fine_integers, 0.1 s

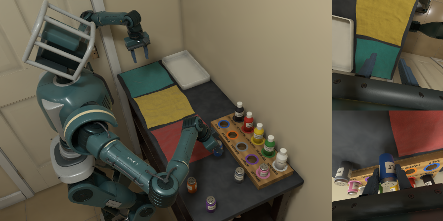R 499 -284 878, 49 -2 -87, 4 100 -1, 35. L 373 246 1056, 1 -1 -100, -100 -1 -1, 50. Base. Camera 89 -1001 1897, 21 69 -69, 92 -38 -11
49913,-28367,87850,449,26256,-210,3503,37266,24613,105603,-22263,22109,-206,5042,0,0,0

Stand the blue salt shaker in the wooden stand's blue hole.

50787,-27156,89318,380,26250,-189,3048,37271,24613,105600,-22263,22111,-206,5042,10,-4,0
